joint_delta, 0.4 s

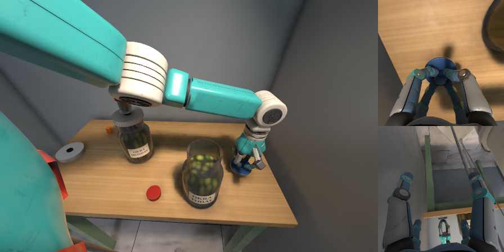R joints -39 17 -20 101 57 -30 -110, 165 -182 730, 49 52 -70, -5 81 58, 126, tips 0 -73 123, 72 0 123, 0 72 123, -72 0 123. L joints 48 12 -59 58 48 -78 35, 476 97 808, 0 1 -100, -97 24 0, 17, tips 0 15 123, 16 0 123, 0 -16 123, -15 0 122. Torso joints 579. Base. Head 40 38. Camera 142 55 1185, 60 51 -62, 64 -77 0

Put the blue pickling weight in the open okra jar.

R500500500499501501499500 L527577520685544382547485t500483490i477500486m500523486r522500487 B500500500
